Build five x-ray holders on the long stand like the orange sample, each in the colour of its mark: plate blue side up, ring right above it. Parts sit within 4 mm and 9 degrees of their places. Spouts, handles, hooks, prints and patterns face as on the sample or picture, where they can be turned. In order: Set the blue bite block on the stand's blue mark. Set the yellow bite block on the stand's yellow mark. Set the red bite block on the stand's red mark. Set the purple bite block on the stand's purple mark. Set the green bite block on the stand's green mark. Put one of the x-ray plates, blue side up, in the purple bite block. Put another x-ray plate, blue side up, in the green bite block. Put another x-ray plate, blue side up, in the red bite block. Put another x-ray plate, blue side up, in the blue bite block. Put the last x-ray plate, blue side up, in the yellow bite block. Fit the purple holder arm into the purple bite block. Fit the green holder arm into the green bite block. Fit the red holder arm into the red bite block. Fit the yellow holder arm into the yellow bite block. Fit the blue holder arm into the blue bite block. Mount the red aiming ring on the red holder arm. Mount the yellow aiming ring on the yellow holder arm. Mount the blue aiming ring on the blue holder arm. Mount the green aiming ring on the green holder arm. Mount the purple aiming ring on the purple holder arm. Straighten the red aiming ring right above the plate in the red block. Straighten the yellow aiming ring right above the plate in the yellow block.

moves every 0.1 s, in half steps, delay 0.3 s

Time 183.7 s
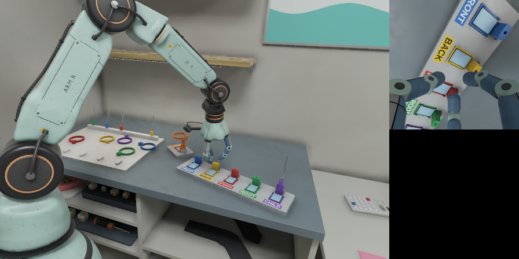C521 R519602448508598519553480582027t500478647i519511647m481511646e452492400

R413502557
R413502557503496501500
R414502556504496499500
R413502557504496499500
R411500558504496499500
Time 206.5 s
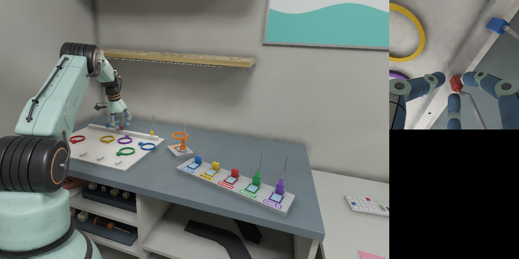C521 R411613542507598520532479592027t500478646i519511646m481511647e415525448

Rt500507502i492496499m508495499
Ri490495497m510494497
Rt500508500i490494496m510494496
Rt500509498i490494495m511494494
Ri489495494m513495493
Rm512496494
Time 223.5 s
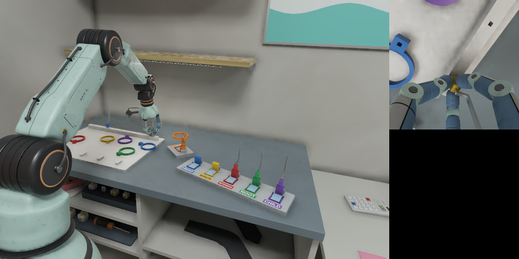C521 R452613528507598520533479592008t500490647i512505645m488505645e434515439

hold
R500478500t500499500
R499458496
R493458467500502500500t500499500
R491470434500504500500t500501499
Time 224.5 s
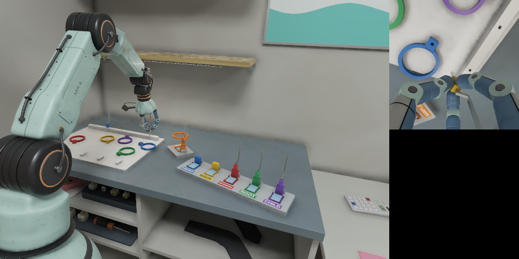C521 R453604513507598520536479591008t500490647i512505645m488505645e433500424

R564492415497508502500t500502498
R569492419497508499500t500503498
R572492420497508499500t500505497
R574494426498508501500t500506497
R580494432498508501500t500507497
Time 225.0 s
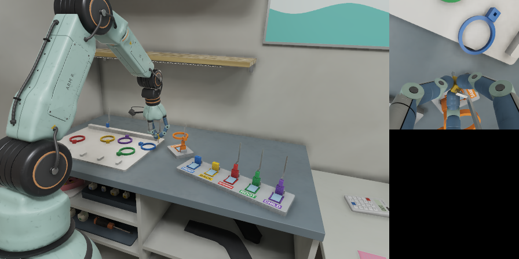C521 R470603488507598518543480588008t500490647i512506645m488506645e437492410

R583494437497508499500
R587492439497508499500
R587492443497508499500
R592494447498508501500
R592494454498506501500
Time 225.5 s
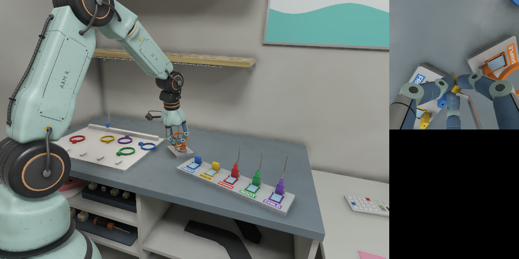C521 R492601469508598517549481585007t500492647i512506645m488506645e442490403

R591496460499506498500
R582502473499506498500
R571510485499506498500
R550520501
R530522509
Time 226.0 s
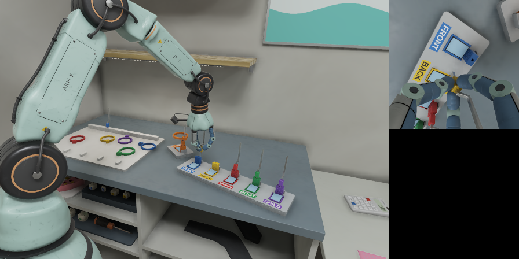C521 R517599456508598516555482582007t500492647i512506645m488506645e453493403

R513514508500500500500
hold
hold
hold
R499502503498500497500
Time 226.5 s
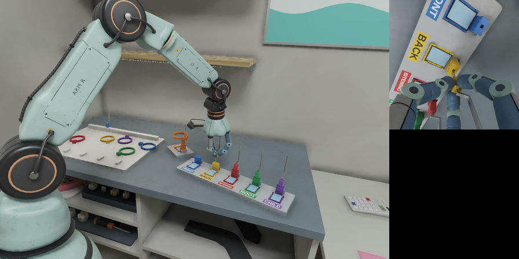C521 R527603456508599515556483581007t500492647i512506645m488506645e459498406

R501502504
R501500504499500498500
R500500500
hold
R500500500
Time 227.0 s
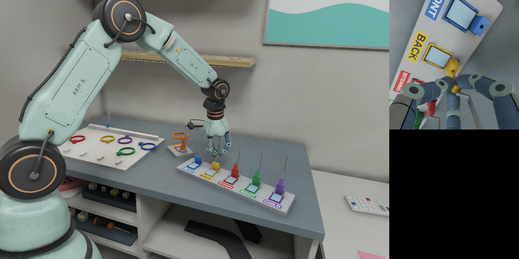C521 R527603457510599514556483581007t500492647i512506645m488506645e459498406

hold
R501502502
R501506502
R500510500
R500510500
hold
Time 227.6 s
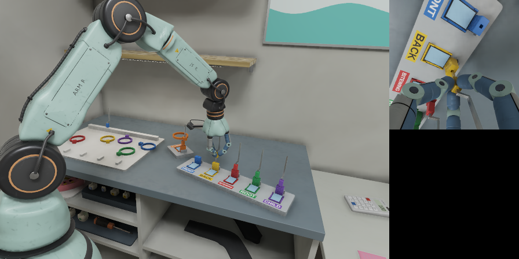C521 R527604457510599514556483581007t500492647i512506645m488506645e459498406

hold
R500508500
R500512500
R500510500498500501500
hold
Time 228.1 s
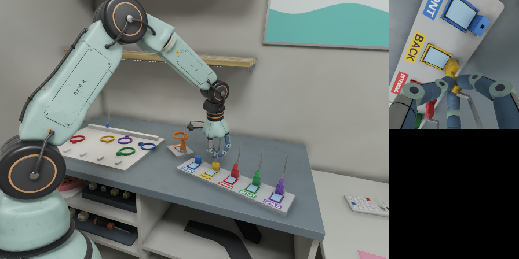C521 R527605457510598514556483581007t500492646i512506645m488506645e459498407

Rt500499501
Rt500497502
Rt500498501i493497496m507497496
R500502500t500501499i497500499m503500499
R500498500i501502500m499502500
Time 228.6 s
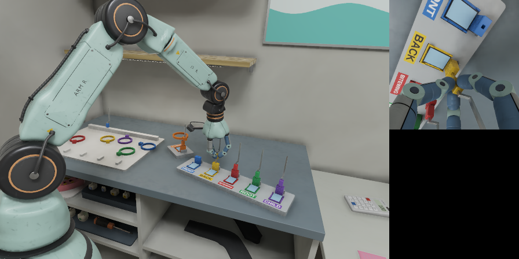C521 R527606457510599514556483581007t500491647i512506644m488506644e460499407

R500496500t500499499i503503501m497503501
R500494500t500497499i503503500m497503500
R500492500
R500492500t500495500i500501500m500501500
R503492501t500494500i499500501m501500501
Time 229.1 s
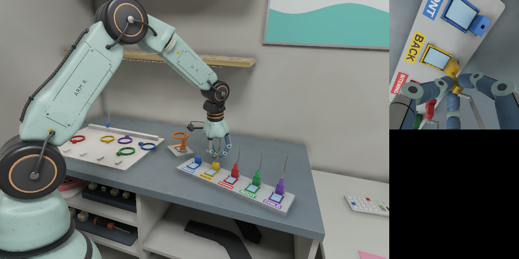C521 R527605457510599513556483581013t500490646i515508645m485508645e460499407

R503490501
Ri500500501m500500501
hold
Rt500499501
Rm500500501
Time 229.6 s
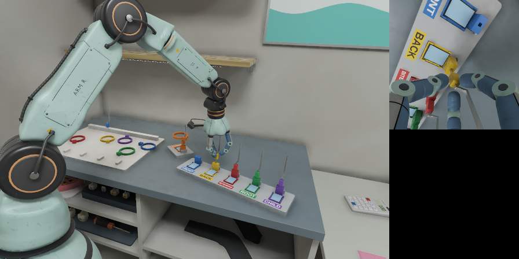C521 R527603457510599513556483581018t500483646i515508646m485508646e459498406

Rt500499500i495497500m505497500
Rt500499500i491495496m509495496
Ri491495496m510494495
Ri490495495m510494495
Ri490495494m510495494
Rm511497494
Ri490498495
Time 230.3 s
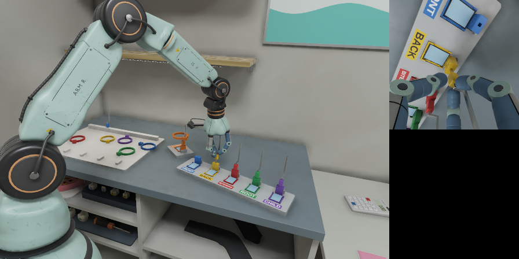C521 R527603457510599513556483581010t500481647i510504644m490504644e459498406

Ri490499495
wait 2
R501504502500498500500
R501506502
R501512502500498500500
R499522503
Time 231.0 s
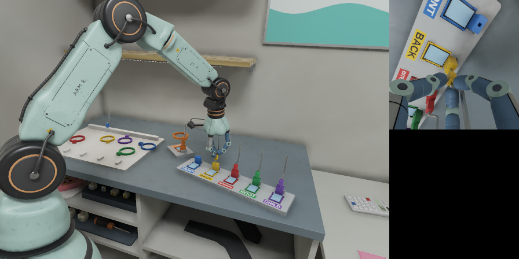C521 R527603457510599514555483582009t500481647i509502643m491502643e459498406

R499530503i492499496
R500534500m508499496
R500532500
R499524498
hold
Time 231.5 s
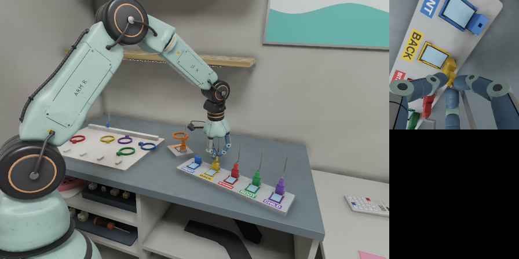C521 R528606458510598514555483582009t500481647i510503643m491502643e460499407

R499518498i495499498
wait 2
R500510500i497499499m504499499
R500500500i499500500m500500501
R500498500t500498500i502501500m498501500
R500496500t500497500i503502500m497502500
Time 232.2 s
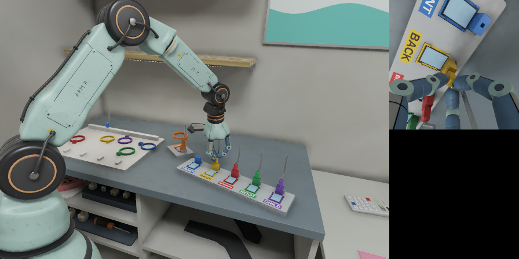C521 R528607458510598514555482582009t500481647i510503642m491503642e461500408

R500494500t500497500
Ri504503502m495504502
Ri505504503m494505503
Ri505505503m494505503
hold
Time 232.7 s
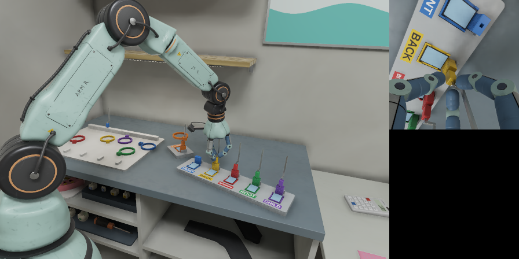C521 R528606458510599514555483582016t500478647i513505643m488505643e461499407

Ri502503502m497503502
R498498497i502502501
R489490483
R475480473
R452478474
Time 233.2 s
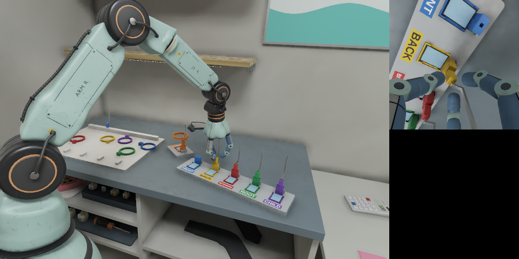C521 R528606458510599514555483582026t500478647i518510646m482510646e460499407

R429480486500498500500
R417488518500496500500
R415498546500494500500
R414502558500494500500
R413502561501494502500
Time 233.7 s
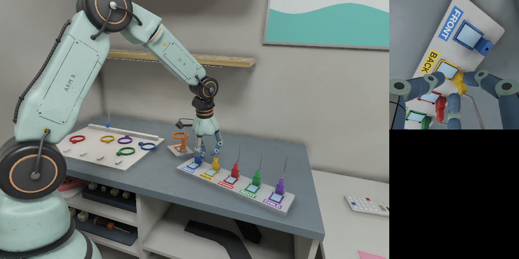C521 R515601454510598514554482582027t500478647i519511646m482511647e452493402

R416502557501496502500
R414502558501496502500
R413502561501494502500
R415502560500494500500
R414502558500494500500
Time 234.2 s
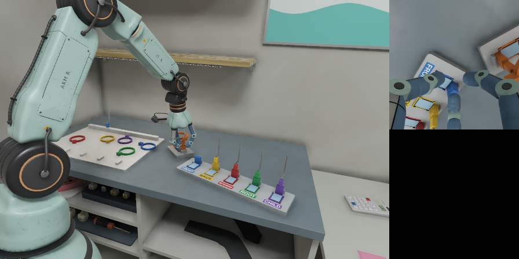C521 R489602471509598515550482585027t500478647i519511646m482511647e440490405

R414502558503496501500
R413502561503496501500
R415502560501494502500
R415502560501494502500
R414502558503494501500
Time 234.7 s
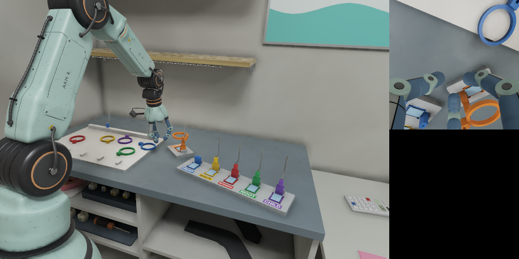C521 R464602487509598516545482587027t500478647i519511646m482511647e434491411

R414502558503494501500
R416502557
R413502561501496502500
R415502560503494501500
R414502558503494501500
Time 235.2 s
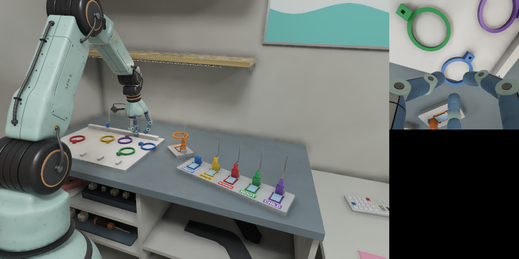C521 R440603503508598517541481589027t500478647i519511646m482511647e428496419

R412502559502494499500
R412502559500494500500
R413502561501496502500
R415502560503496501500
R417504559503494501500
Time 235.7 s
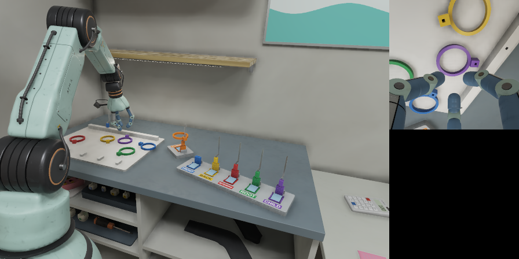C521 R416603520508598518536481591027t500478647i519511646m482511647e419504431

R418504558503494501500
R424504559
R446510559500496500500
R470516560
R491518551
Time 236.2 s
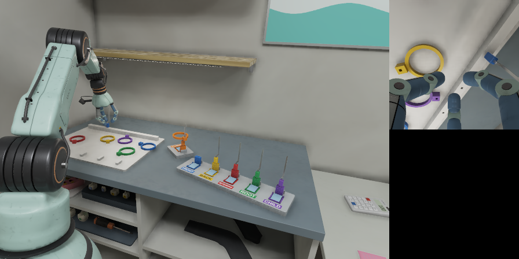C521 R393604536507598519533480592027t500478647i519511646m482511647e408519443

R502516539503500501500
R506508520
hold
hold
hold
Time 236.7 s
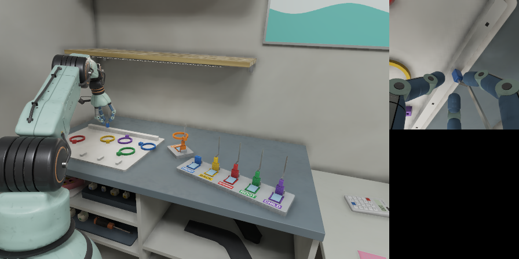C521 R390608548507598519531480593027t500478647i519511646m482511647e404536452

R499512506
R499524510500502500500
R502526506
R501518502
R500512500
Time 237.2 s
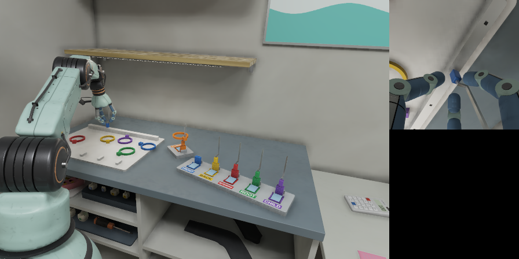C521 R390610549507598519532479593027t500478647i519511646m482511647e404538453

R500508500
hold
hold
hold
Rt500507502i492496499m508495499
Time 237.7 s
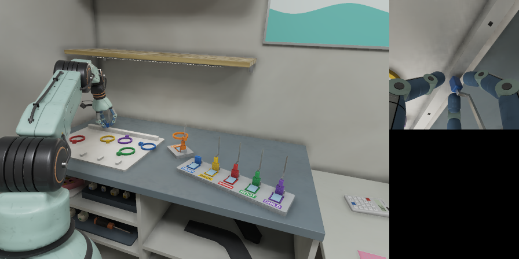C521 R390613549507598519532479592027t500478647i519511646m482511647e404539453

Ri490495497m510494496
Rt500509501i490494497m510494496
Rt500510498i490494495m511494494
Ri489494494m512495494
Ri489496495
Rt500508497
Rt500510495m511497494
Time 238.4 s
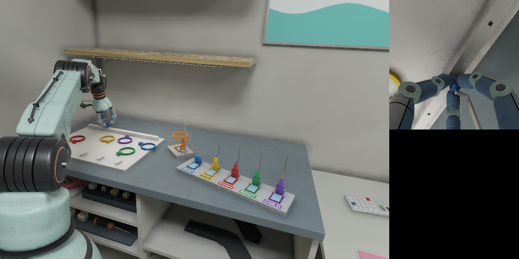C521 R390613549507598520532479592010t500488648i513506645m488505645e404539453

Rt500513494
Rt500514492m511496494
hold
R500500500
R500498500
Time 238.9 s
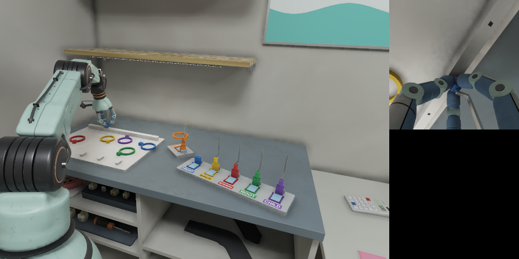C521 R390613549507598519532479592008t500491647i513506645m489506645e404539453

R500478500
R499460496
R492460469500502500500
R492470441500504500500
R513480420500504500500
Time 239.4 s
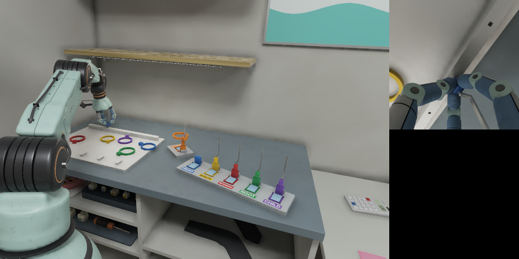C521 R390610549507598520532479592006t500494645i513507645m489506645e404537452

R539490413498504501500
R560494416498504501500
R570496421498506501500
R575496428496506501500
R577496431496506501500
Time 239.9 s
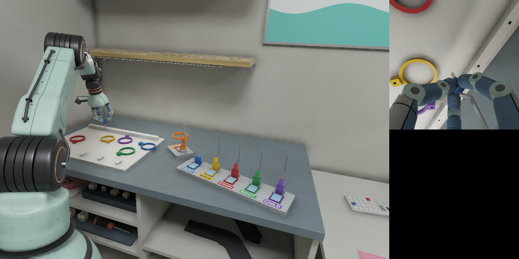C521 R395604531507598520535479591005t500495645i513507645m489506645e410512437

R579496434
R581494433498506501500
R583494434497506499500
R584494438497506499500
R583496441497506499500
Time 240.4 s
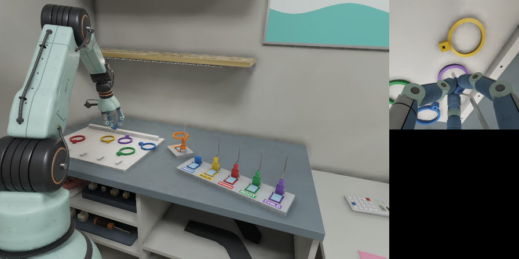C521 R416603512507598519540480590005t500495645i513507645m489506645e420498423

R583496444497506499500
R586494444498504501500
R588494445498504501500
R587494446497506499500
R589496447497506499500
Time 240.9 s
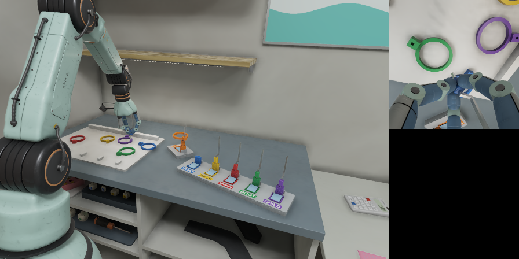C521 R439602495508598517545482587005t500495645i513507645m489506645e428491412

R588496452499506498500
R594494453499506498500
R592494454497506499500
R592496454497506499500
R596496457500506500500
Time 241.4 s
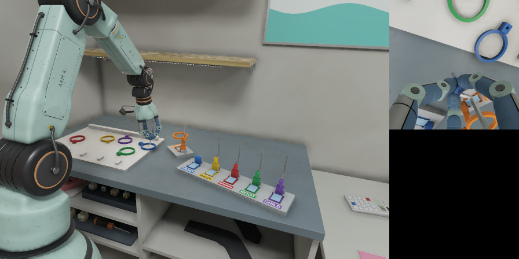C521 R464600481508598516549482585005t500495645i513507645m489506645e433488405

R594494461500506500500
R595496467497506499500
R593498475
R584506486499504498500
R570514497
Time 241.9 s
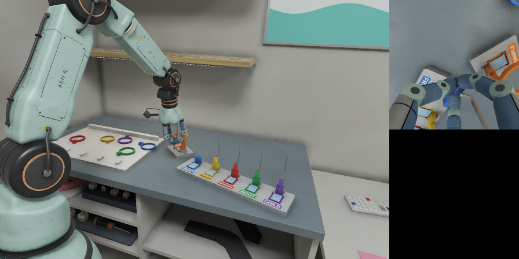C521 R490599469508599515554483582005t500495645i513507645m489506645e441490404

R548520507
R526522511
R513514508
hold
hold
